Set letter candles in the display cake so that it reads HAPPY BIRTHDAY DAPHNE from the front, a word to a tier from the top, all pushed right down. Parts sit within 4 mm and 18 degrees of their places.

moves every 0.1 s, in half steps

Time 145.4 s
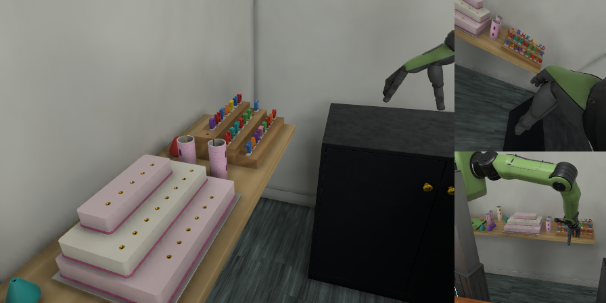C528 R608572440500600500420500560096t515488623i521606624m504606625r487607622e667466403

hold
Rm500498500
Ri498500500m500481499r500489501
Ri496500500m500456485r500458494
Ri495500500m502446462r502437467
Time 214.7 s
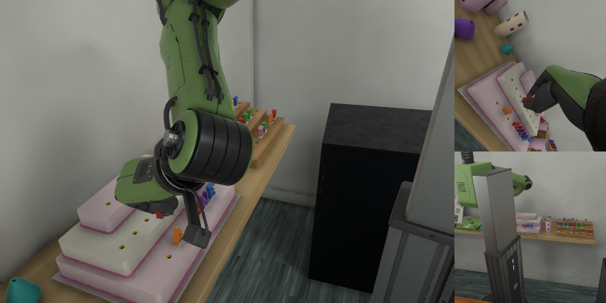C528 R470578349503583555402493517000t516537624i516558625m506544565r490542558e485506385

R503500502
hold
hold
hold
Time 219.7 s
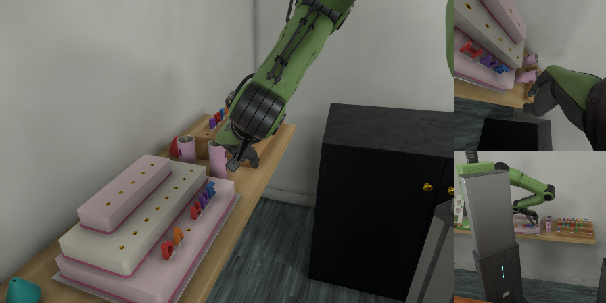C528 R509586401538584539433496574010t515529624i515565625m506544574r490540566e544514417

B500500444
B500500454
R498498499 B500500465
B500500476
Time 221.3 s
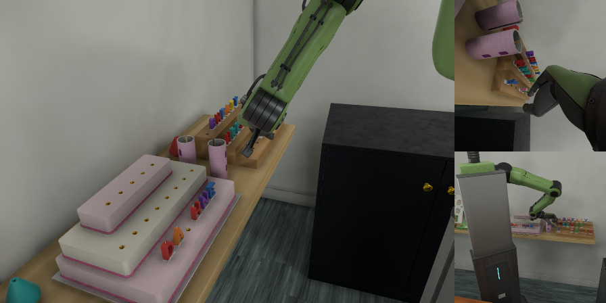C528 R519590439548570553437486576010t515529624i515565625m506544574r490540566e554506426

R492506626517492490500
R492502626515492493500
R492498626511492495500
R492496626508492496500
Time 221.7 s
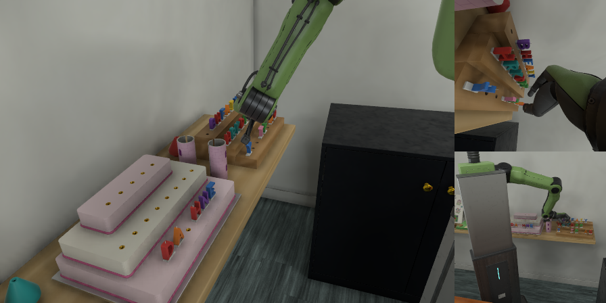C528 R517590471549560563432482571010t515529624i515565625m506544574r490540566e549502428

R490494625504492498500
R490494625496490502500
R493496622488488506500
R497500605477484508500
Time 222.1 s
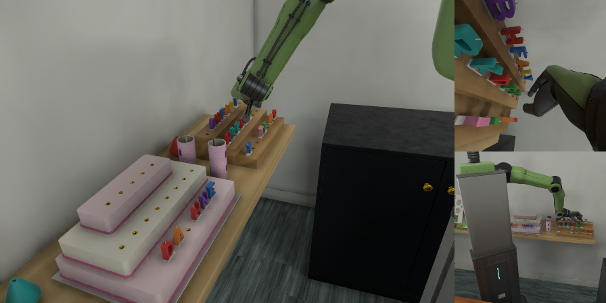C528 R515590495545562564428484567010t515529624i515565625m506544574r490540566e546500428

R499506582467480509500
R500506556460478509500
R499500536457476509500
R494492515455474508500
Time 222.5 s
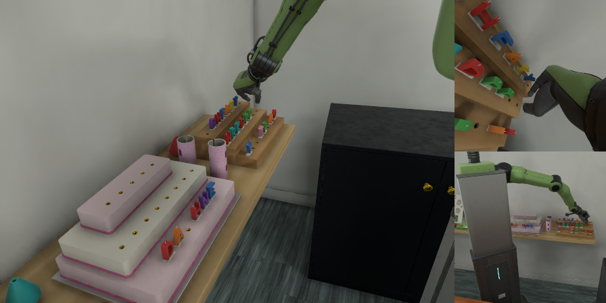C528 R515592509530583547417499555010t515529624i515565625m506544574r490540566e545499428

R493488500454474509500
R489484480455474512500
R486484461454472514500
R480488442453472518500
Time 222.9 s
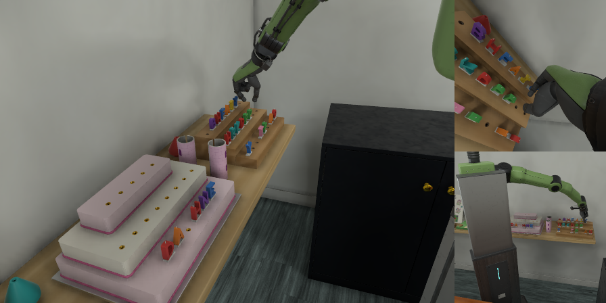C528 R511589502515597521407507536010t515529624i515565625m506544574r490540566e544500428

R478494426453474521500
R482502429462480520500
R487506442471488517500
R492506465485494511500
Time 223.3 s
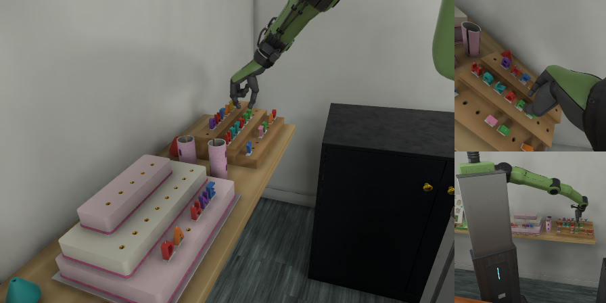C528 R507589488501600497403502522010t515529624i515565625m506544574r490540566e545504427

hold
hold
hold
hold
R501510498501504498500
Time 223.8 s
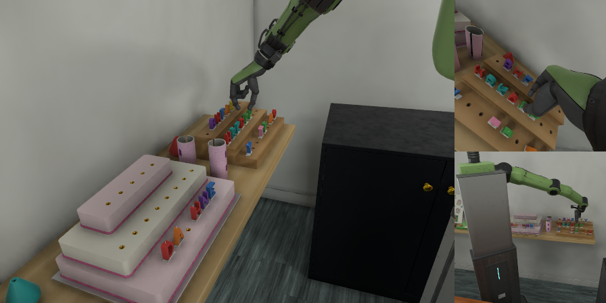C528 R507590487500600496402501522010t515529624i515565625m506544574r490540566e545505427

R500522497503510500500
R500532497503516500500
R500536500504518501500
R501532498504516501500
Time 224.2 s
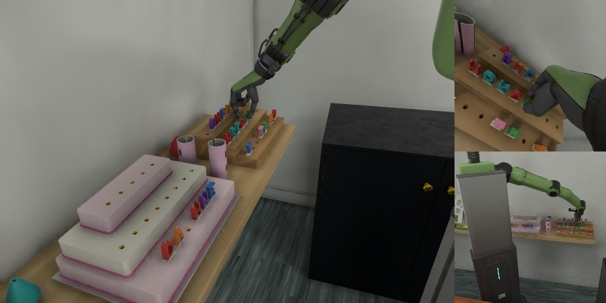C528 R507597487500600498406501533010t515529624i515565625m506544574r490540566e546507426

R501524498504512501500
R500512500
hold
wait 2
Rt500504500i500496500
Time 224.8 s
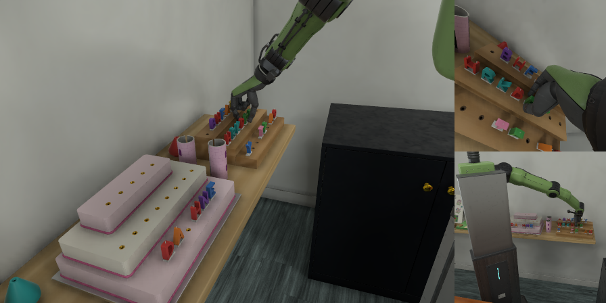C528 R507599487500600500407500537010t515529624i515565625m506544574r490540566e547509425

hold
Ri500496500
Rt500503500i500496500
Rt500503500i500496500
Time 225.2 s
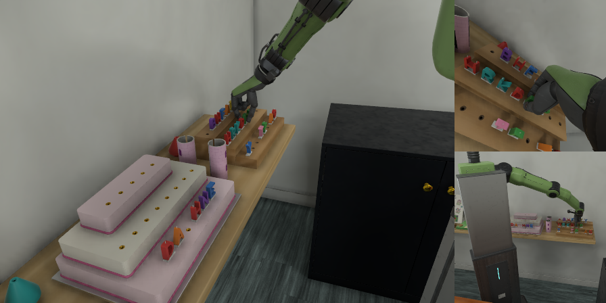C528 R507599487500600500407500537002t515534624i516559625m506544574r490540566e547509425

Rt500503500i501495500
Rt500503500i501495500
Rt500502499i500497499
Rt501506498i501494497m500500497r500500498
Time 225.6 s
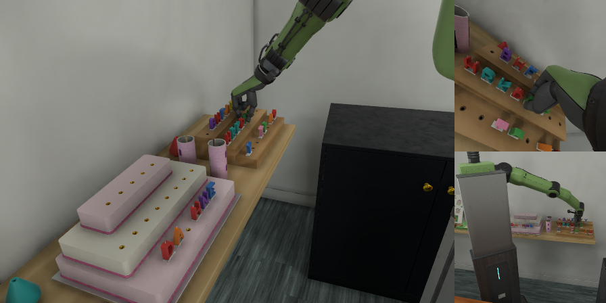C528 R507599487500600500407500537001t515535624i516557626m506544574r490540566e547509425

Rt501507498r500500497
Rt501508498i501494498m501500497r500500497
Rm501500497r500500497
Rm500500497r500500497
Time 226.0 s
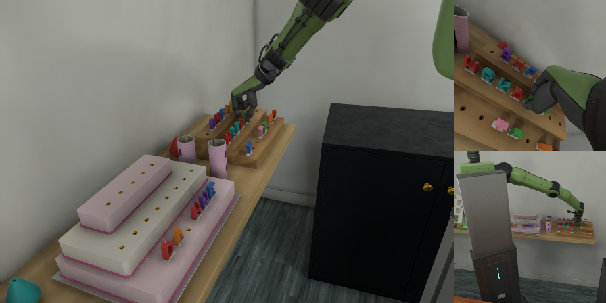C528 R507599487500600500407500537000t515536624i516557625m507544570r490540562e547509425

Ri501493498m500500497r500500497
hold
R501496498m500500497r500501498
R501484498e500484500
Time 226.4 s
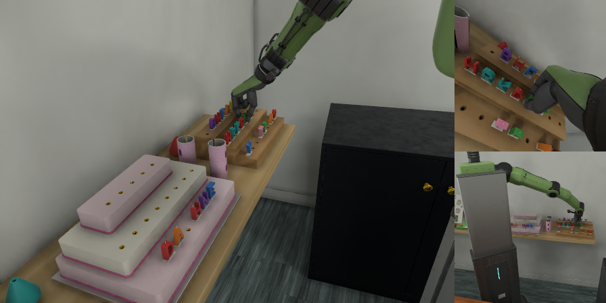C528 R507598487500600500407500537000t515536624i516557625m507544567r490541559e547508425

R498468499e500468500
R498454499m500500498r500501499e499456502
R501444498e498448503
R501446498e499450502
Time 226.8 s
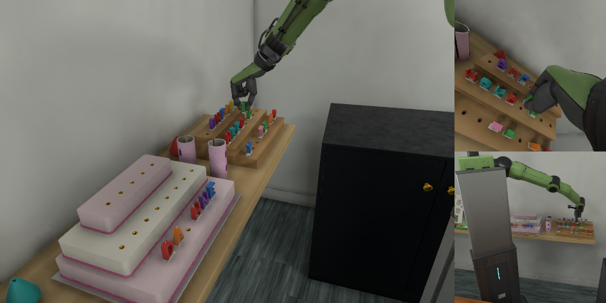C528 R507588488500600499407501536000t515536624i516557625m507544565r490542558e547499425

R502450497e499452502
R502452497e499454502
R500454497e500454500
R500464497e501460498
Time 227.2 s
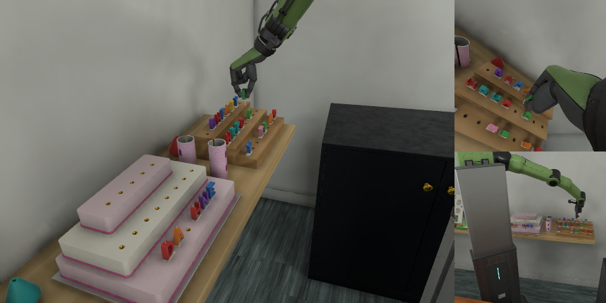C528 R507578488500600499407500536000t515536624i516557625m507544565r490542557e547489426

R501478496e501476498
hold
hold
hold
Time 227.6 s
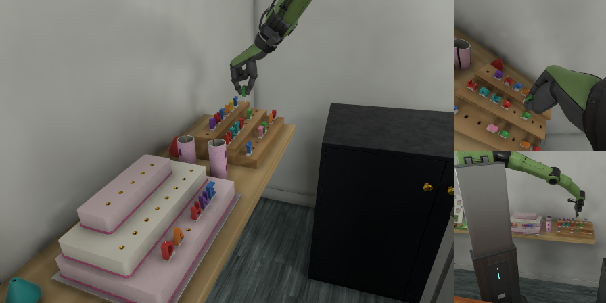C528 R507577487500600500407500537000t515536624i516557625m507544565r490542557e547486425

hold
R500498500
R492502490500498497500
R475510473499494494500
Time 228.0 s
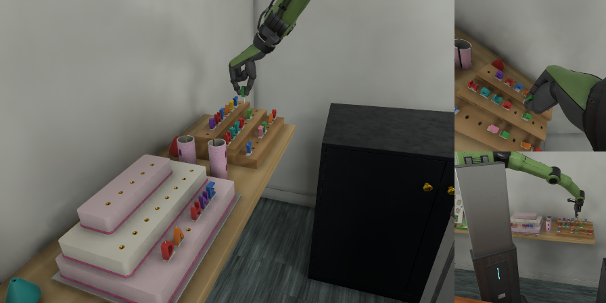C528 R506577486501600500407501536000t515536624i516557625m507544565r490542557e547485425

R454520451501488491500
R434524427504484488500
R427524410508482486500
R428520401512484486500
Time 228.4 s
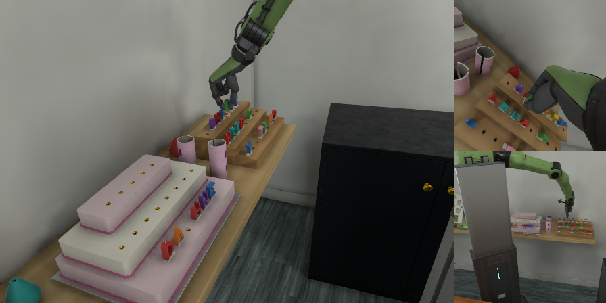C528 R494582472509600504404508526000t515536624i516557625m507544565r490542557e544478428

R432512399516486491500
R433504400519490494500
R441494400522492496500
R448482400524492500500
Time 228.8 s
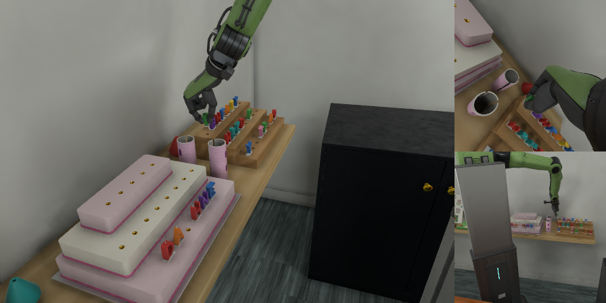C528 R479583447513597521402509519000t515536624i516557625m507544565r490542557e536471429

R462472390523496502500
R478468377515502506500
R490466371508510510500
R499464370500518514500
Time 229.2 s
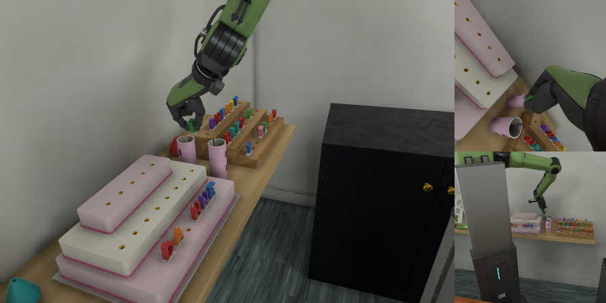C528 R475575421509595531403501523000t515536624i516557625m507544565r490542557e535472429

R500460371495520514500
R497452376492520511500
R496444377489522512500
R496438380486522510500
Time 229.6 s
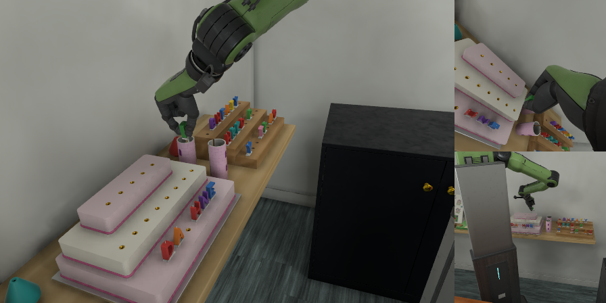C528 R475564393504597523408495539000t515536624i516557625m507544565r490542557e546491423

R497434386483520507500
R498432388478516507500
R499440407479514505500
R500454430483510503500
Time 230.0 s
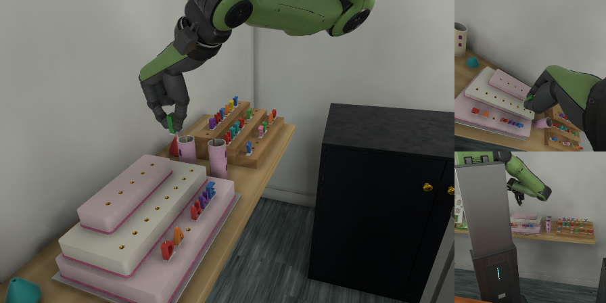C528 R475550371501600508414497550000t515536624i516557625m507544565r490542557e549512408

R501472457489506502500
R501490481
R501500496498500499500
hold
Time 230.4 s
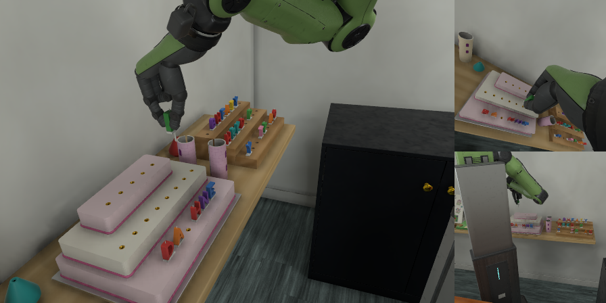C528 R475548367501600505414499552000t515536624i516557625m507544565r490542557e548518402

hold
R498502499
R500512500e497514500
R500526500e497528500
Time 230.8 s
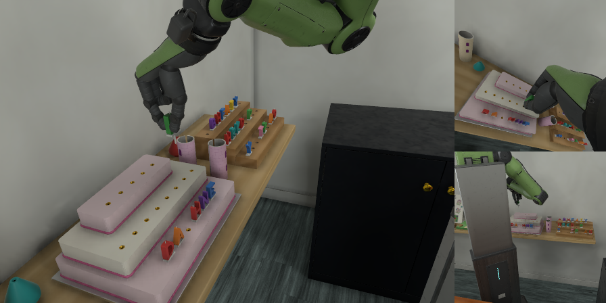C528 R475550367501600505414499552000t515536624i516557625m507544565r490542557e548519402

R500538500e500538500
R500548500e503540500
R500552500e504544501
R501548498e501544498
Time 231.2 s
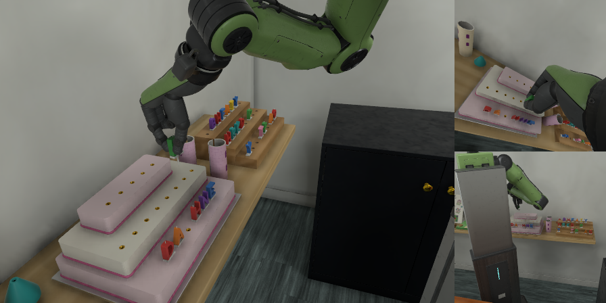C528 R475561367502600504414499551000t515536624i516557625m507544565r490542557e548528402

R501546498e501544498
R501542498e500544500
R498544499e498544499
R498544499e498544499
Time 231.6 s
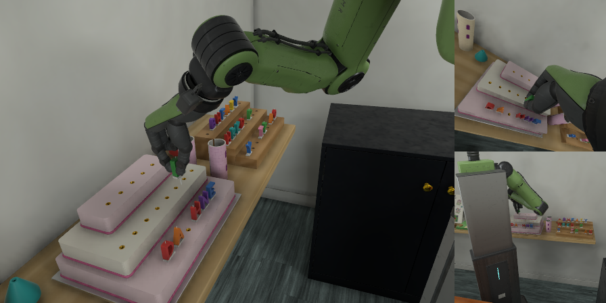C528 R475571367502600504414499551000t515536624i516557625m507544565r490542557e548538402

R501544498e500544500
R501544498e500544500
R500544500e500544500
R500542500e498544499
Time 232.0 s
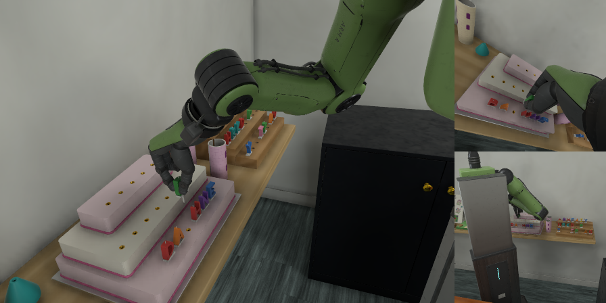C528 R475580367502600504414499552000t515536624i516557625m507544565r490542557e548548402

R501532498e496544499
R500520497e494530498
Re497512500
R500500500
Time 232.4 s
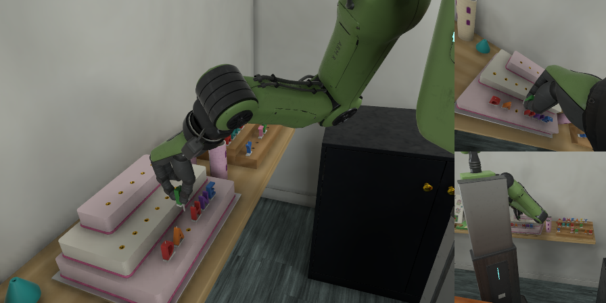C528 R475584367501600505414499552000t515536624i516557625m507544565r490542557e547554402

hold
hold
hold
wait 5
R502506501500494503500
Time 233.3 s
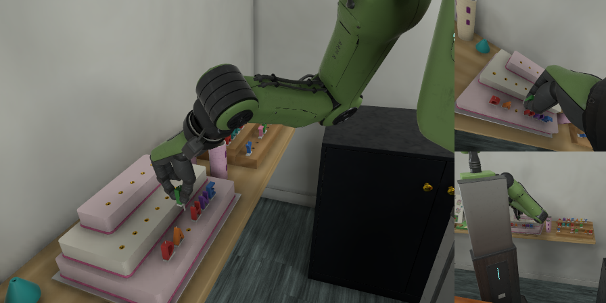C528 R475584367501600505414499552000t515536624i516557625m507544565r490542557e547554402

R504512501499488504500
R506522499497486505500
R504530501495486504500
R504536501496490502500
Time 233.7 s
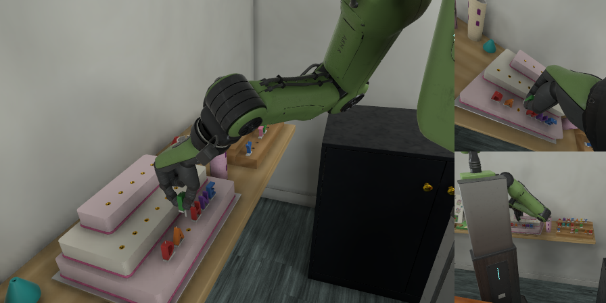C528 R475588367498600503410497543000t515536624i516557625m507544565r490542557e552549407

R502536501496494499500
R500532500497496498500
R500526500498496499500
R500522500498496499500
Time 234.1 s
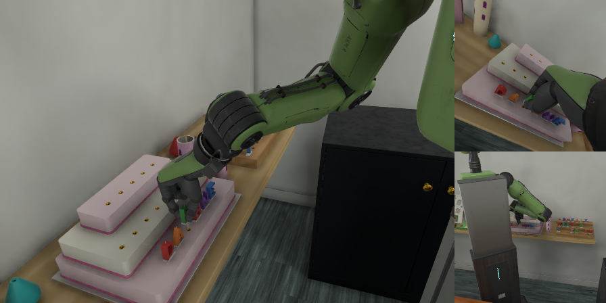C528 R475595367499600500408499539000t515536624i516557625m507544565r490542557e555549407

R500522500498496499500
R500520500498496499500
R500520500
R500512500500498500500
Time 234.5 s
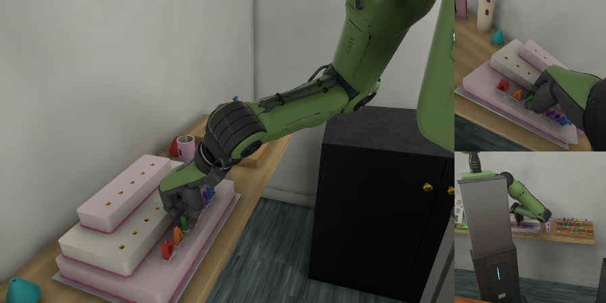C528 R476599367500600500407500537000t515536624i516557625m507544565r490542557e557549406

hold
hold
Rt501505499i501495499
R500498500t500502500i500498500
Rt500499500i500501500
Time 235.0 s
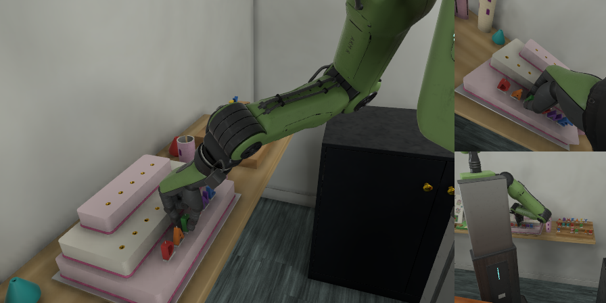C528 R476600367500600499407500536000t515535624i516557626m507544565r490542557e557549406

Rt500498500i500502500
Rt500497499i500503499
Rt500496500i499504500
Rt500496500i499506500m500499504r500499504
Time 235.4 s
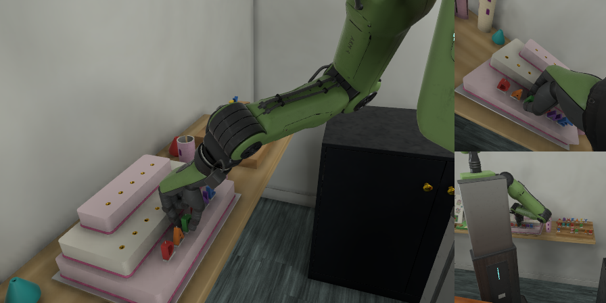C528 R476600367500600499407500536006t515532624i516561625m507544565r490542558e557549406

Rm500499505r500499505
R498498499t500498500m500500503r500499506
R498490499m500500502r500499504e500492497
R500484500m500500502r500499503e501486498
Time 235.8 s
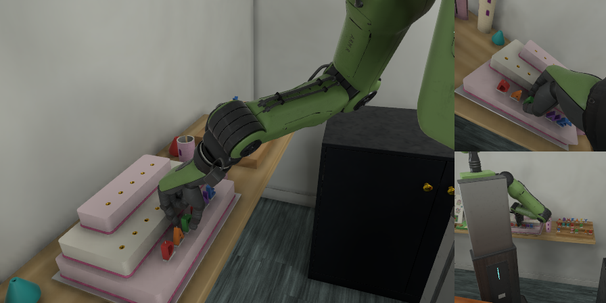C528 R475599367500600500407500537010t515529624i515565626m507543569r490541564e557549406

R500488500e500488500
Rm500500502r500500501e501496498
Rm500500502
Rm500500502
Rm500500502
R501498498m499500502
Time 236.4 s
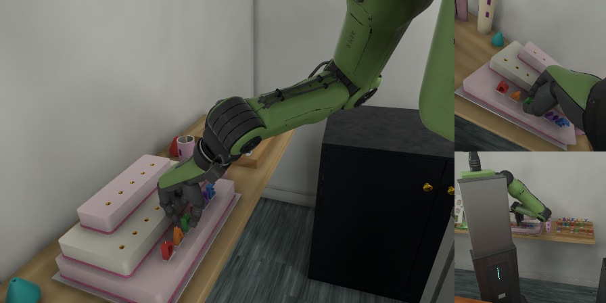C528 R475598367500600500407500537010t515529624i515565626m507543573r490540566e557547406

R502482501502504501500
R502462504503508502500m500501501
R504456532516508499500
R509462575533510491500
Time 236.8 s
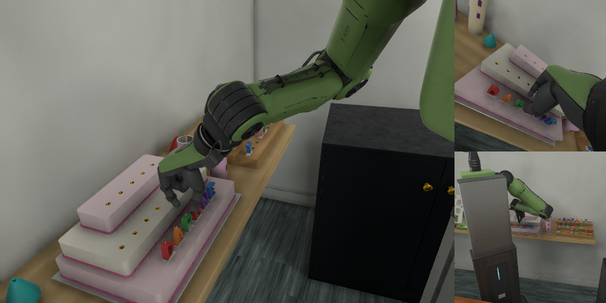C528 R476590373501600508409497541010t515529624i515565626m506544574r490540566e553544410

R509478606542510488500
R501494620545508485500
R483502622542504488500
R463502618536500494500
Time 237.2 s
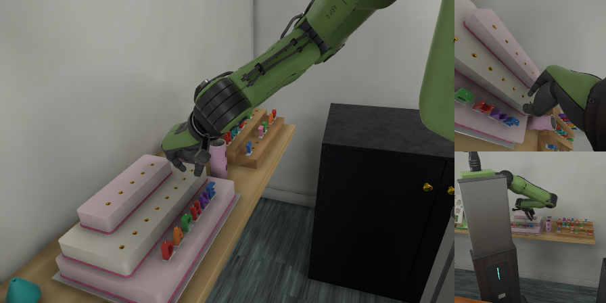C528 R474589400509592539410491543010t515529624i515565626m507544574r490540566e544528421

R440500610526496501500
R420500600518490505500
R407502591510484510500
R402504585501478513500
